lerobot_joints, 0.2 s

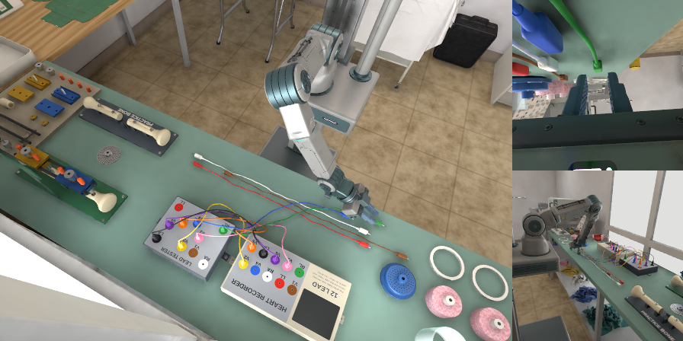R joints -1 68 36 114 110 25 -11, 407 412 34, -6 84 -54, -100 -7 0, 25. Torso joints 563. Base. Camera 951 207 958, -46 -21 -86, -49 87 5
{"j1.pos": -1.0, "j2.pos": 68.1, "j3.pos": 36.0, "j4.pos": 114.4, "j5.pos": 110.3, "j6.pos": 25.0, "j7.pos": -10.8, "grip.pos": 23, "t1.pos": 562.8, "forward.pos": 0.0, "left.pos": 0.0, "turn_left.pos": 0.0}

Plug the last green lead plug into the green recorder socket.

{"j1.pos": -3.1, "j2.pos": 70.0, "j3.pos": 35.2, "j4.pos": 112.3, "j5.pos": 111.9, "j6.pos": 25.4, "j7.pos": -12.1, "grip.pos": 23, "t1.pos": 562.8, "forward.pos": 0.0, "left.pos": 0.0, "turn_left.pos": 0.0}
